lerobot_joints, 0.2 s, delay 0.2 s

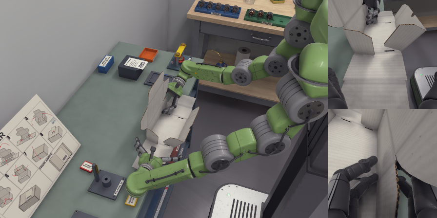R joints 15 13 23 40 97 -100 -8, 582 -93 885, 25 87 -41, 91 -7 41, 13, tips 18 -15 146, 18 14 146, -18 15 146, -18 -15 147. L joints 25 17 35 15 106 -127 8, 509 157 895, 1 -94 -35, -99 3 -11, 126, tips 19 100 128, 18 -100 130, -18 -97 134, -18 101 129. Torso joints 790. Base. Camera 252 901 1921, 22 -68 -70, -95 -33 2
{"right_j1.pos": 14.8, "right_j2.pos": 13.2, "right_j3.pos": 22.8, "right_j4.pos": 40.0, "right_j5.pos": 97.3, "right_j6.pos": -100.0, "right_j7.pos": -8.4, "right_grip.pos": 10, "right_thumb_x.pos": 18.5, "right_thumb_y.pos": -15.0, "right_thumb_z.pos": 146.3, "right_index_x.pos": 18.4, "right_index_y.pos": 14.2, "right_index_z.pos": 146.3, "right_middle_x.pos": -18.4, "right_middle_y.pos": 15.3, "right_middle_z.pos": 146.3, "right_ring_x.pos": -18.4, "right_ring_y.pos": -15.0, "right_ring_z.pos": 146.8, "left_j1.pos": 24.5, "left_j2.pos": 16.7, "left_j3.pos": 34.9, "left_j4.pos": 14.9, "left_j5.pos": 106.4, "left_j6.pos": -127.2, "left_j7.pos": 7.5, "left_grip.pos": 100, "left_thumb_x.pos": 18.5, "left_thumb_y.pos": 99.9, "left_thumb_z.pos": 128.0, "left_index_x.pos": 18.4, "left_index_y.pos": -100.0, "left_index_z.pos": 130.1, "left_middle_x.pos": -18.4, "left_middle_y.pos": -97.1, "left_middle_z.pos": 134.0, "left_ring_x.pos": -18.4, "left_ring_y.pos": 101.5, "left_ring_z.pos": 129.5, "t1.pos": 789.9, "forward.pos": 0.0, "left.pos": 0.0, "turn_left.pos": 0.0}

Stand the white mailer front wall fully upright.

{"right_j1.pos": 14.8, "right_j2.pos": 14.1, "right_j3.pos": 21.2, "right_j4.pos": 38.9, "right_j5.pos": 97.6, "right_j6.pos": -99.5, "right_j7.pos": -11.0, "right_grip.pos": 0, "right_thumb_x.pos": 18.5, "right_thumb_y.pos": -15.2, "right_thumb_z.pos": 146.4, "right_index_x.pos": 18.4, "right_index_y.pos": 5.1, "right_index_z.pos": 143.3, "right_middle_x.pos": -18.4, "right_middle_y.pos": 15.7, "right_middle_z.pos": 146.5, "right_ring_x.pos": -18.4, "right_ring_y.pos": -21.7, "right_ring_z.pos": 148.7, "left_j1.pos": 22.3, "left_j2.pos": 19.9, "left_j3.pos": 27.5, "left_j4.pos": 15.2, "left_j5.pos": 108.3, "left_j6.pos": -123.4, "left_j7.pos": 0.1, "left_grip.pos": 100, "left_thumb_x.pos": 18.5, "left_thumb_y.pos": 99.8, "left_thumb_z.pos": 128.0, "left_index_x.pos": 18.4, "left_index_y.pos": -101.4, "left_index_z.pos": 129.3, "left_middle_x.pos": -18.4, "left_middle_y.pos": -101.4, "left_middle_z.pos": 129.7, "left_ring_x.pos": -18.4, "left_ring_y.pos": 101.4, "left_ring_z.pos": 129.5, "t1.pos": 789.2, "forward.pos": 0.1, "left.pos": -0.1, "turn_left.pos": 0.0}
